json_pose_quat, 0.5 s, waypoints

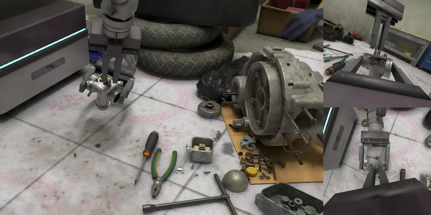R 487 -57 169, -27 15 -95, 81 57 -14, 14. L 462 -60 117, 35 -93 5, -92 -34 21, 94. Camera 986 -717 598, -40 75 -53, 87 49 3
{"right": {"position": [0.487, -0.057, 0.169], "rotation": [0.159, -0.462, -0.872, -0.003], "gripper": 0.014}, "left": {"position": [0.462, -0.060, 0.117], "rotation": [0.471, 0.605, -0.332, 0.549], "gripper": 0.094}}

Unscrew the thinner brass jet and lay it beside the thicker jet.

{"right": {"rotation": [0.137, -0.854, -0.496, 0.080]}, "left": {"position": [0.462, -0.060, 0.118], "gripper": 0.084}}
